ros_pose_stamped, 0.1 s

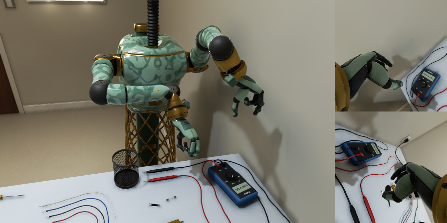R 430 35 110, 14 -14 -98, 91 40 8, 11, tips 14 23 91, 14 56 91, 5 37 63. L 479 180 275, 0 0 -100, -4 -100 0, 31, tips 13 -9 104, 13 -69 105, 6 -37 62. Camera 968 -173 588, -84 22 -49, 24 97 3
right_pose: {position: {x: 0.4302, y: 0.0349, z: 0.1105}, orientation: {x: 0.548, y: 0.830, z: -0.021, w: 0.100}}
right_gripper: {position: 0.0111}
right_thumb: {thumb_x: 0.0144, thumb_y: 0.0229, thumb_z: 0.0906}
right_index: {index_x: 0.0145, index_y: 0.0563, index_z: 0.0914}
right_middle: {middle_x: 0.0053, middle_y: 0.0369, middle_z: 0.0627}
left_pose: {position: {x: 0.4792, y: 0.1803, z: 0.2746}, orientation: {x: 1.000, y: -0.019, z: 0.000, w: 0.002}}
left_gripper: {position: 0.0312}
left_thumb: {thumb_x: 0.0126, thumb_y: -0.0091, thumb_z: 0.1044}
left_index: {index_x: 0.0127, index_y: -0.0693, index_z: 0.1051}
left_middle: {middle_x: 0.0055, middle_y: -0.0366, middle_z: 0.0621}

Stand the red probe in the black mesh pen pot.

right_pose: {position: {x: 0.4255, y: 0.0246, z: 0.0972}, orientation: {x: 0.609, y: 0.789, z: -0.027, w: 0.076}}
right_gripper: {position: 0.0108}
right_thumb: {thumb_x: 0.0147, thumb_y: 0.0229, thumb_z: 0.0906}
right_index: {index_x: 0.0144, index_y: 0.0565, index_z: 0.0914}
right_middle: {middle_x: 0.0053, middle_y: 0.0369, middle_z: 0.0631}
left_pose: {position: {x: 0.4792, y: 0.1802, z: 0.2746}, orientation: {x: 1.000, y: -0.019, z: 0.000, w: 0.002}}
left_gripper: {position: 0.0315}
left_thumb: {thumb_x: 0.0128, thumb_y: -0.0096, thumb_z: 0.1044}
left_index: {index_x: 0.0128, index_y: -0.0690, index_z: 0.1051}
left_middle: {middle_x: 0.0055, middle_y: -0.0366, middle_z: 0.0622}
